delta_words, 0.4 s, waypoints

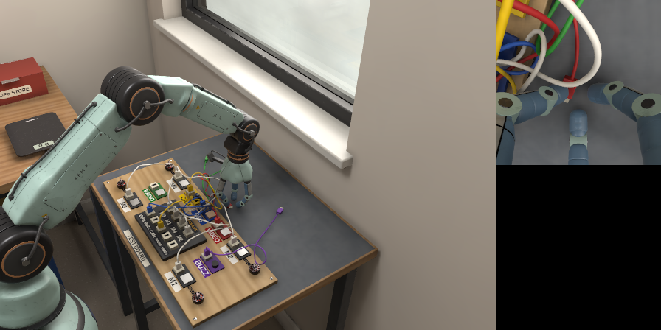R -40 914 1017, -10 99 -6, 88 12 46, 21, tips 0 -19 147, 16 9 146, -16 9 146. Base. Camera 934, 0 61 79, 100 0 0

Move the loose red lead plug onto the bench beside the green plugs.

R right 22 down 4 away 10 tipright 1 close 2t500504499i500500501m500500500 B500500500
